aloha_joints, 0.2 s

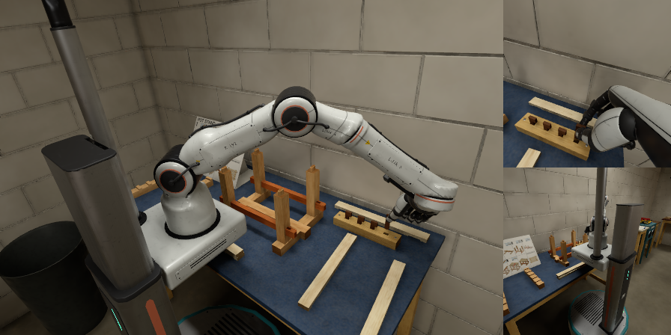R joints 55 58 71 -108 -70 120, 572 -418 113, 0 42 -91, 100 0 0, 0, tips 30 58 176, 31 82 176, 8 50 103, -13 47 96, -28 47 88. Torso joints 588. Base. Camera -316 -684 804, 61 64 -47, 68 -72 -10
[0.965, 1.013, 1.246, -1.880, -1.217, 2.095, 0.00, 0.030, 0.058, 0.176, 0.031, 0.082, 0.176, 0.008, 0.050, 0.103, -0.013, 0.047, 0.096, -0.028, 0.047, 0.088, 0.588, 0.000, 0.000, 0.000]

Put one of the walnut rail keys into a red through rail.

[0.963, 0.986, 1.266, -1.884, -1.234, 2.100, 0.00, 0.033, 0.083, 0.165, 0.029, 0.065, 0.169, 0.008, 0.051, 0.103, -0.014, 0.047, 0.095, -0.027, 0.048, 0.088, 0.589, 0.000, 0.000, 0.000]
